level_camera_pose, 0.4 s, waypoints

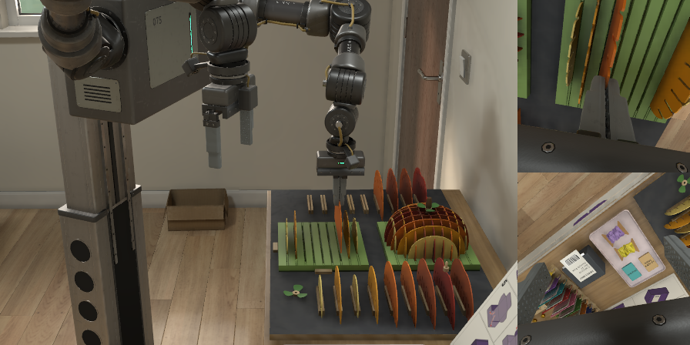R -54 440 1157, 0 100 0, 42 0 91, 110. L 183 739 1584, 0 100 1, -100 0 2, 1. Base. Camera 888, -1 39 92, 100 2 0
R487610539500600500542500591110 L546685646500600501400500502001 B500500500

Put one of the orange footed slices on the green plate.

R486610539 L546687646500600500400500502000
